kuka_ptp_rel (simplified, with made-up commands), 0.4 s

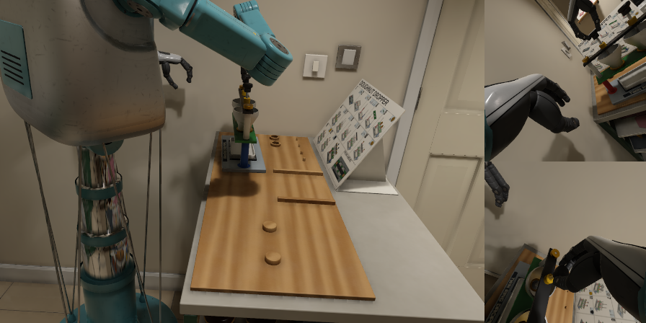R joints 58 26 -56 101 44 -79 29, 509 -69 279, 0 0 -100, 87 50 0, 23, tips 15 26 125, 21 64 126, 4 65 125. L joints 4 43 -25 126 20 -44 23, 438 181 213, 38 -17 -91, -82 39 -42, 39, tips 15 -20 125, 21 -73 126, 4 -74 125. Torso joints 489. Base. Camera -442 -932 532, 68 61 -41, 69 -72 7

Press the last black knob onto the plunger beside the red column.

R: PTP_REL {A1 -0.79, A2 -0.01, A3 -0.30, A4 -0.42, A5 -0.65, A6 0.94, A7 -0.18}
R: GRIP(8.2)
L: PTP_REL {A1 0.04, A2 -0.01, A3 -0.02, A4 -0.05, A5 0.03, A6 0.00, A7 -0.02}
L: GRIP(39.1)
